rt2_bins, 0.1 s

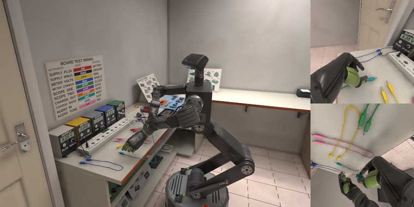R 345 268 97, 18 98 -4, -20 0 -98, 1, tips 15 35 125, 16 57 126, 7 45 64, -10 43 57, -22 42 51. L 412 435 61, 66 -14 -74, -23 -97 -2, 9, tips 15 -29 125, 15 -64 126, 6 -44 74, -10 -40 66, -21 -39 59. Base. Camera -12 1359 665, 24 -92 -32, -97 -24 -2

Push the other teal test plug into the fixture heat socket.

0 128 128 128 128 128 128 255 128 128 128 128 128 128 128 128 128 128 128 128 128 128 128 130 127 127 128 129 127 230 128 128 128 128 128 128 128 128 128 128 128 128 128 128 128 128 128 128
